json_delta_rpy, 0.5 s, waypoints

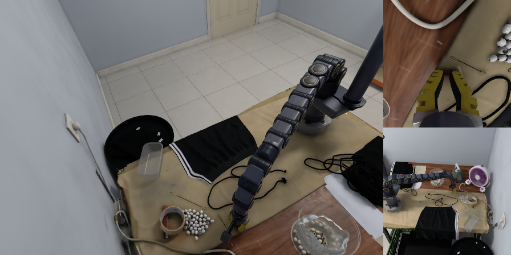R 564 241 19, 8 3 -100, 39 -92 0, 7. Camera 740 438 802, -22 -64 -74, -89 43 -11

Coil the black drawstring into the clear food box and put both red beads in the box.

{"arm": {"position": {"x": 8.1, "y": -20.6, "z": 38.9}, "rotation": {"roll": 0.4, "pitch": -2.2, "yaw": -1.9}, "grip": 0.00}}
